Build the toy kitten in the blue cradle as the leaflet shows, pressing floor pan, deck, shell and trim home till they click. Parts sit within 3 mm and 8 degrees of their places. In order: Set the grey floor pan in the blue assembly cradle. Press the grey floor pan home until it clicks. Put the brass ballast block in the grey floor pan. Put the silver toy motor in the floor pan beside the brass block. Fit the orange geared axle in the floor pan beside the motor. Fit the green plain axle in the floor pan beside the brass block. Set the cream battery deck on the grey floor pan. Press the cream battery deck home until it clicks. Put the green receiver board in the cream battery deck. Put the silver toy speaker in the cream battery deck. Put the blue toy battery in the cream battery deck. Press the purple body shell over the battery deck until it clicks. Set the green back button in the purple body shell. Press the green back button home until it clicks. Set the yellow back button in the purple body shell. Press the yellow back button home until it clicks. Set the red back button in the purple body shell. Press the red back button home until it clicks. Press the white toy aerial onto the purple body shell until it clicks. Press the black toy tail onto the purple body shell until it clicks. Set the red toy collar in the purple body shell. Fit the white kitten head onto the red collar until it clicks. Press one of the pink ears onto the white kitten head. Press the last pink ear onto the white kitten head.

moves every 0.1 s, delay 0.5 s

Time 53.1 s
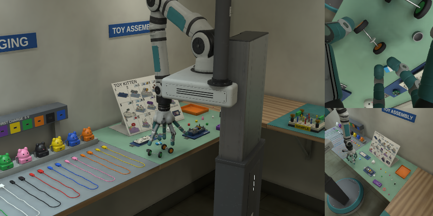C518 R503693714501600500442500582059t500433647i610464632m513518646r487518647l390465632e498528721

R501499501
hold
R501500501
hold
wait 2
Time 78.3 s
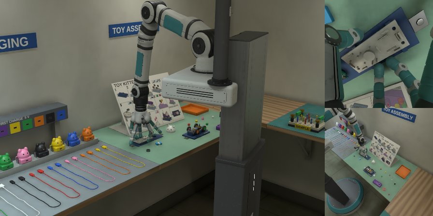C518 R473702743501600500426500567044t500450647i610464632m512516647r488516647l393466635e492541722

Rm499498500r501498500
Rt500502499
Rm499498500r501498500
Rt500503498
Rm499498500r501498500
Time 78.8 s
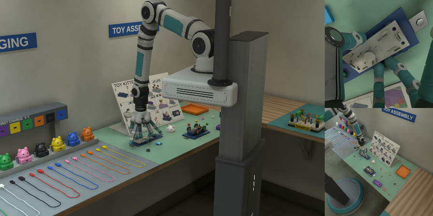C518 R473702743501600500426500567037t500456647i610464632m510514647r490514647l393466635e492541722

Rt500504499
Rm499497500r502497500
Rt500505500m498497499r502497499
hold
R501494500
R503487500
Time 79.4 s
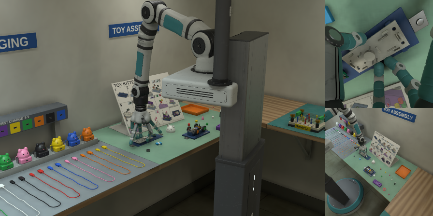C518 R473702743501600500426500567036t500457646i610464632m510514648r490514648l393466635e492541722

R512480504500501500500
R524476509500502500500t500496500
R538477513500503501500
R548481515t500496501
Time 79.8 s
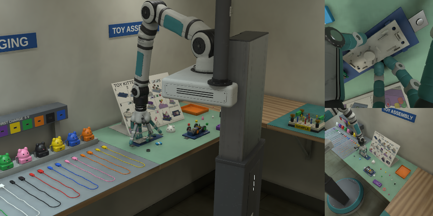C518 R473702743501600500426500567034t500458647i610464632m509514648r491514648l393466635e492541722

R553484515
R553487515
R552490518500498499500
R552492522500497499500
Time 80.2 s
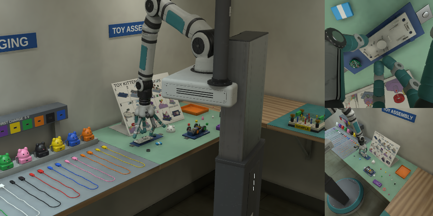C518 R480693746500600500427500568030t500460646i610464632m508511647r492511647l393466635e496534723

R551496524500498500500
R551499524
R551501524
R550502523
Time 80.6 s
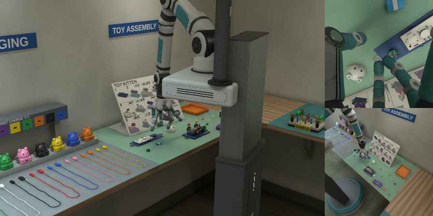C518 R503687752499600500428500569031t500457647i610464632m508511647r492511647l393466635e512526729

R545503519
R537505515
R521509508500499499500
R507511502
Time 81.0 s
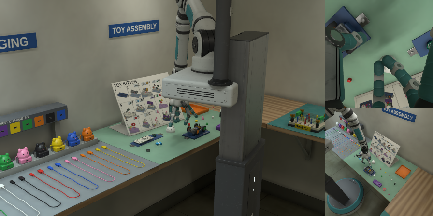C518 R525686762499600500426499567031t500457647i610464632m508511647r492511647l393466635e530525734

R500507499
hold
R500499499
hold
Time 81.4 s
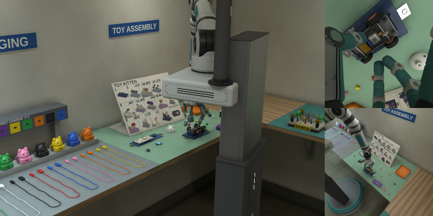C518 R543688770499600500426500567031t500457647i610464632m508511647r492511647l393466635e544528738

hold
hold
hold
R499499498
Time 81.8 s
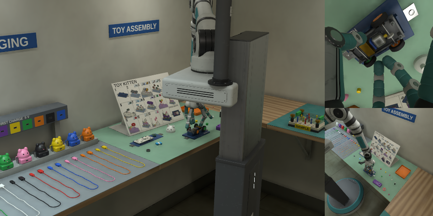C518 R544691770500600499425500566031t500457647i610464632m508511647r492511647l393466635e545531740

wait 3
Rt500494500m502502500r499502500
hold
hold
Rm501502500r498502500
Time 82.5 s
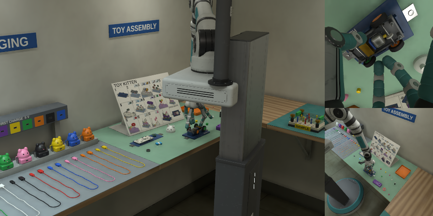C518 R543691770500600500425500566031t500457647i610464632m508511647r492511647l393466635e545531740

Rm501502500
Rm501502500r498502500
Rm501502500r499502500
Rm501502500r499502500
Rm501502500r499502500
Rm501501500
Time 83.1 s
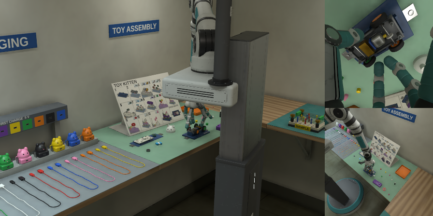C518 R543691770500600500425500566039t500451647i610464632m510514647r490514647l393466635e545531740

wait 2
R500493499501502500500
R498487499501505500500
R493484498500515500500
R488484497500526500500
R484489493500532500500
R481494489500533500500
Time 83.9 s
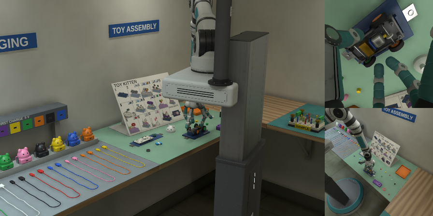C518 R543691770500600500425500566044t500451647i610464632m512516647r488516647l393466635e545531740

R479498487500532500500
R480499489500529500500
R487502492500520500500
R494505496500510501500
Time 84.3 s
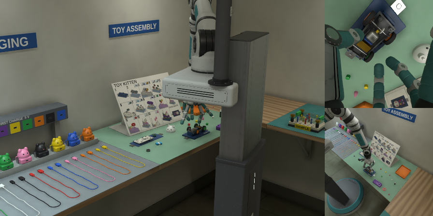C518 R541685770500600500442500581044t500451647i610464632m512516647r488516647l393466635e543526737

R498505498500504501500
hold
hold
hold
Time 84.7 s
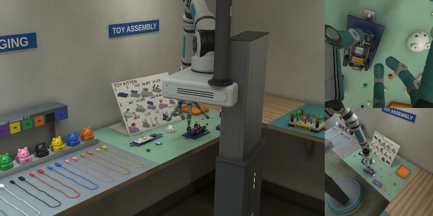C518 R532684766501600500485500599044t500451647i610464632m512516647r488517647l393466635e536524735

B501504500
B505516500
B509530500
B510536500
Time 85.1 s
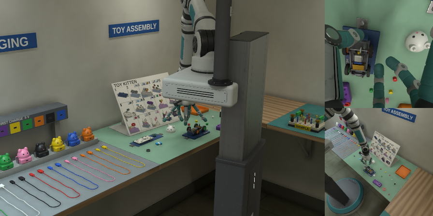C518 R530685765500600500495500600044t500451647i610464632m512516647r488517647l393466635e535525736

B508531500
B505517500
hold
hold
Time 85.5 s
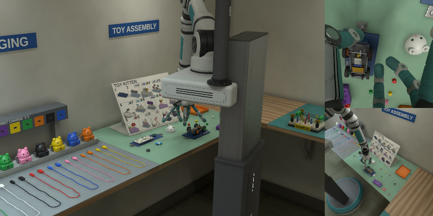C518 R528686762499600500495500600044t500451647i610464632m512516647r488517647l393466635e533525734

R502500502
hold
hold
hold
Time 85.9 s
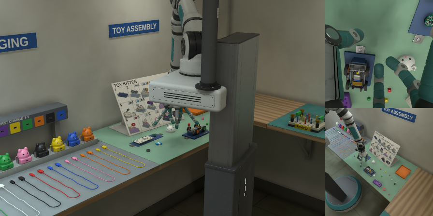C518 R518685752500600501494499600044t500451647i610464632m512516647r488517647l393466635e524525724

hold
hold
R499494499500504500500
R496489498500510500500
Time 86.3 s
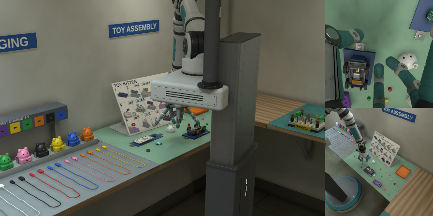C518 R519685754500600500494500600044t500451647i610464632m512516647r488517647l393466635e524525725

R489491496500521500500
R484496494500532500500
R480499492500537500500
R478499491500538500500
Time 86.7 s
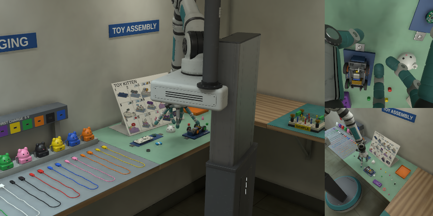C518 R519685754500600500495500600044t500451647i610464632m512516647r488517647l393466635e524525725

R477499490500539500500
R477499489500539500500
R477500488500538500500
R477501488500538500500
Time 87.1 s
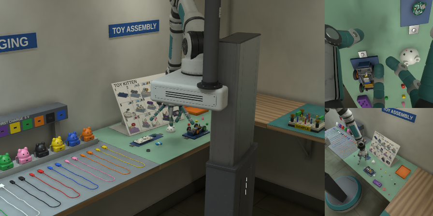C518 R514682752500600500531500595044t500451647i610464632m512516647r488517647l393466635e521523723

R477502489500538501500
R478504489500538501500
R478506489500539500500
R478508490500539500500
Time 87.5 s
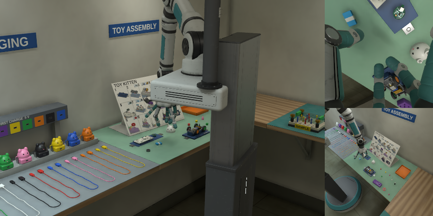C518 R504682749500600500578500562044t500451647i610464632m512516647r488517647l393466635e514522721

R478508490501538500500
R479509490501538500500
R479510490500537500500
R481512490500533501500
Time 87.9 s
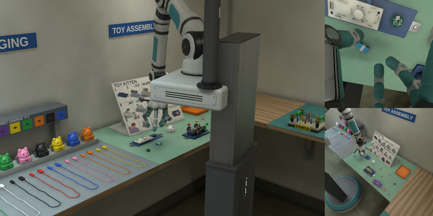C518 R493684744500600500599500510044t500451647i610464632m512516647r488517647l393466635e506523718

R488514493500521501500
R496513497500509500500
R500508499
hold
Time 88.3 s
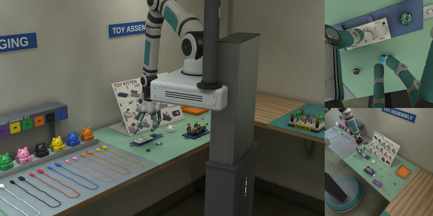C518 R483688740501600500589500454044t500451647i610464632m512516647r488517647l393466635e498527717

hold
hold
hold
hold
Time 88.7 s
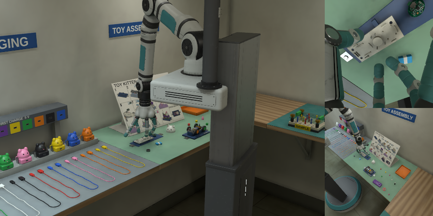C518 R479694738501600500574499432044t500451647i610464632m512516647r488517647l393466635e493532716

R502500500
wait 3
R501506499
R501514499
R501518500
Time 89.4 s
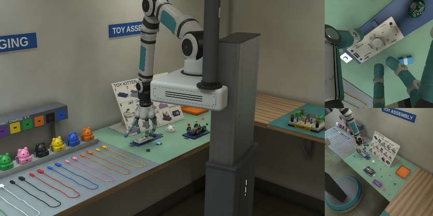C518 R479695738500600500574500433044t500451647i610464632m512516647r488517647l393466635e493533717

R501516500500500501500
R501509499
hold
hold
Rt500506500m499498500r501498500
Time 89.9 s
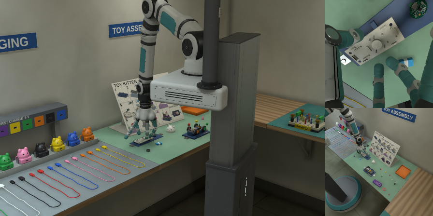C518 R479698738500600500574500433044t500451647i610464632m512516647r488517647l393466635e492536718

hold
hold
Rm498498500r501498500
Rt500502500r502498500
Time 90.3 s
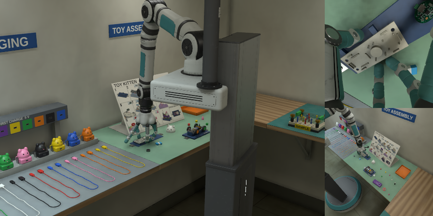C518 R479702738500600500574500433044t500451647i610464632m512516647r488517647l393466635e492540719

Rt500503499
Rm499498500
Rt500504498r501498500
hold
Rm499497500r501497500
Rt500504499m499496499r501496499
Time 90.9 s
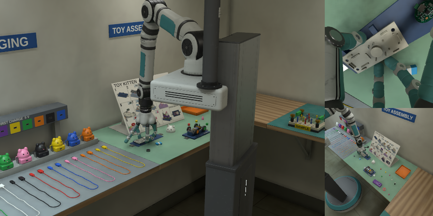C518 R479702738500600500574500433037t500456647i610464632m510514647r490514647l393466635e492540719

Rt500505500m498495498r502495498
R500499500
R500494500
R502487500
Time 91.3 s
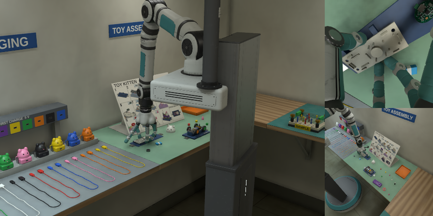C518 R479702738500600500574500433036t500457646i610464632m510514648r490514648l393466635e492540719

R512479504500502500500
R525475508500503500500
R538476513500503500500
R547479516500503500500
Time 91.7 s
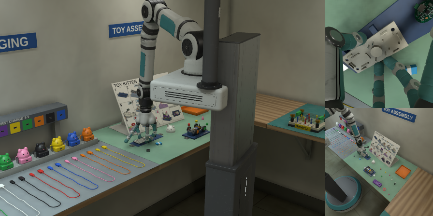C518 R479702738500600500574500433035t500457647i610464632m510513648r490513648l393466635e492540719

R552484517
R553488516500499499500
R553491517500497499500
R552493520500497500500
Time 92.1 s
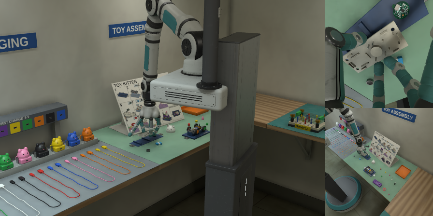C518 R486693741500600500572500431035t500457647i610464632m510513648r490513648l393466635e497533719

R551497522500498500500
R551500523500498499500
R551501524
R550501523
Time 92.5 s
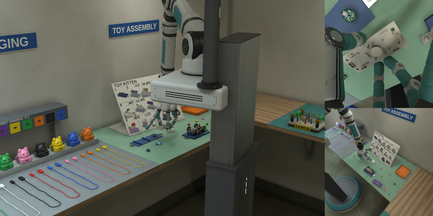C518 R509687748500600500572500430035t500457647i610464632m510513648r490513648l393466635e514526723

R545502519
R536504514501499500500
R521508508
R507511502
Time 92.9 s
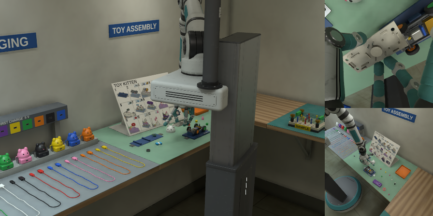C518 R531686757500600499574500433035t500457647i610464632m510513648r490513648l393466635e531526726

R501508499
hold
hold
hold
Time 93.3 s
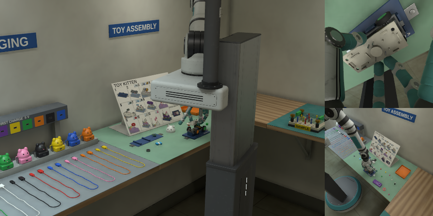C518 R549688765499600500575501433035t500457647i610464632m510513648r491513648l393466635e545530728

hold
hold
R499499499
hold
R499499499
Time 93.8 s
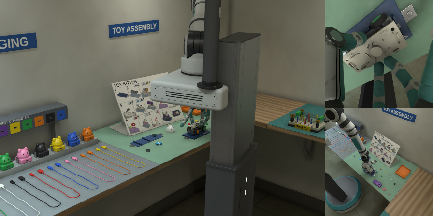C518 R550691765500600500575500433035t500457647i610464632m510513648r491513648l393466635e546533729

hold
hold
R500503499
R500506499
R500507499
R500506499
R500504499
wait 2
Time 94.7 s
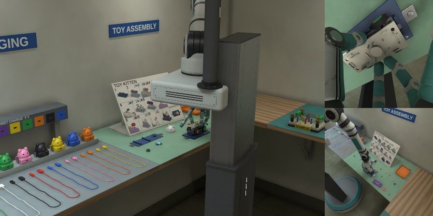C518 R550691765500600500575500434035t500457647i610464632m510513648r491513648l393466635e546533729

hold
Rt500494500m501502500r499502500
hold
Rt500494500
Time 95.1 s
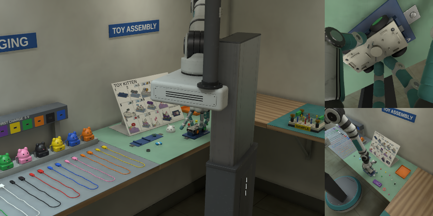C518 R549694765500600500575500433035t500457647i610464632m510513648r491513648l393466635e546536730

Rt500498500m501502500r499502500
Rt500501500m501502500r498502500
Rm502502500
hold
Rt500501500
Rm500500499
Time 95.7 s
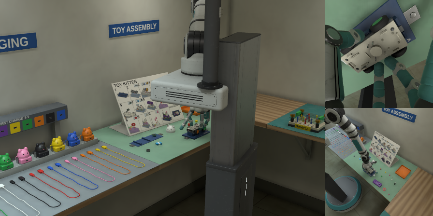C518 R550694765500600500575500433041t500451647i610464632m510515648r490515648l393466635e546536730

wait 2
R500494499
R500488499
R500484499
R500484499
R500490499
hold
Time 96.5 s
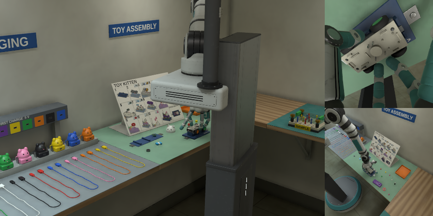C518 R549694765500600500575500434043t500453647i610464632m512516647r488517648l393466635e546535730

R500499499
hold
Rt500506500m499498500r501498500
Rt500503501
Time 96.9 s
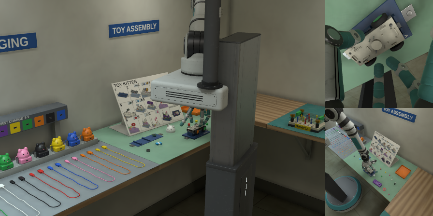C518 R549689765500600500575500434043t500453647i610464632m512517647r488517648l393466635e546531728

Rt500503501
Rt500503501m498498500r502498500
Rt500503501
Rt500503501m498498500r502498500
Rt500503501
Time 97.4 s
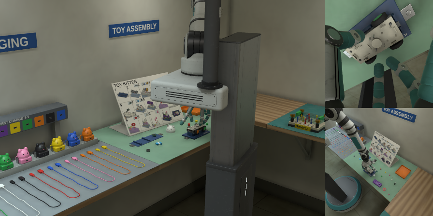C518 R550688765500600500575500433042t500454647i610464632m512516647r488516648l393466635e546530728

Rt500503501m499498500r501498500
Rt500504501m499498500r501498500
Rm499498500r501498500
Rt500504501m499498500r502498500
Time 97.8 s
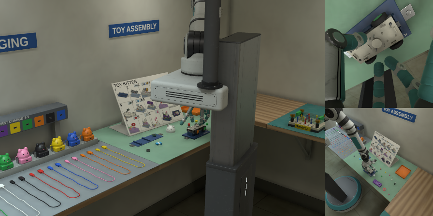C518 R550688765500600500575500434035t500458648i610464632m510514647r490514648l393466635e546530728

Rt500504501m498498500
Rr502498500
Rt500504501m498498500r502497499
R500499500t500504501r502497499
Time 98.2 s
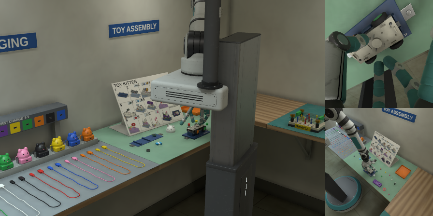C518 R549688765500600500575500433030t500462650i610464632m509512647r491512648l393466635e546530728

Rr503497498
R499499500t500504500m498498499
R499500501t500504500m498498499
R499500502t500504500r502498499
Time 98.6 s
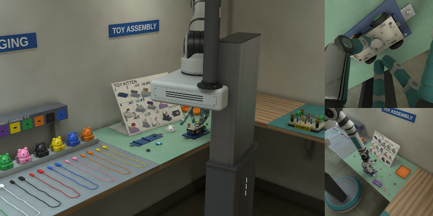C518 R549688765500600500575500434024t500467651i610464632m508510647r492511648l393466635e546530728

R499500502t500505499
R498499503t500506499
R498499503t500506499
R498500503t500506499
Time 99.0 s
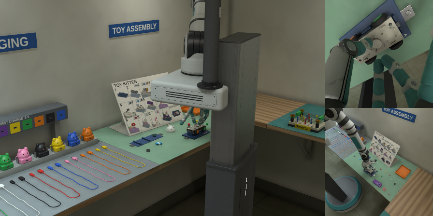C518 R549688765500600500575500434018t500471652i610464632m507509647r493508648l393466635e546530728

R498500503500500499500t500507498
R498499502t500507497
R499499501500500500500t500507497
R499500500t500506498
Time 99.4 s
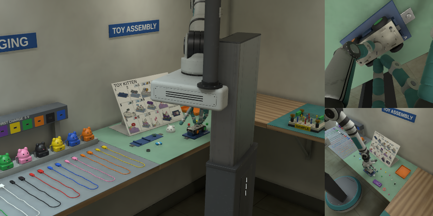C518 R549688767500600500575500434013t500477651i610464632m507507647r493507648l393466635e545531728

R500500500t500505498
R500502500t500503499
R500506499
R500508499
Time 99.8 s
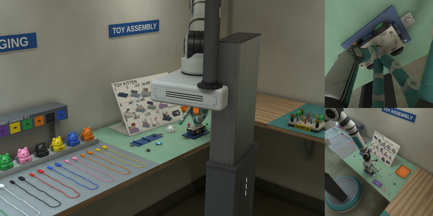C518 R548688768501600500575499433007t500485649i610464632m507507647r493507648l393466635e544532729

R500509499
R500509499m498500500
R500511499m499501500r501501500
hold
